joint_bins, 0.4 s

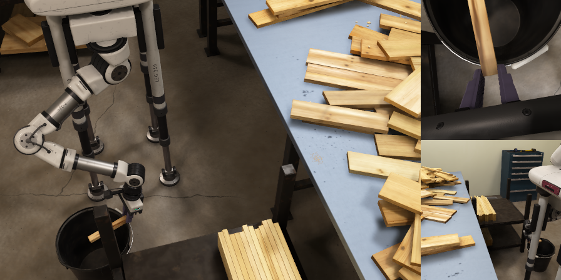R joints 67 74 -134 128 -140 83 152, 516 -50 342, 6 -26 -96, -97 -26 1, 21. Torso joints 353. Camera 1623 -8 1973, -64 16 -75, 25 97 -1

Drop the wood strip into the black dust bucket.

150 122 115 110 118 110 122 0 128
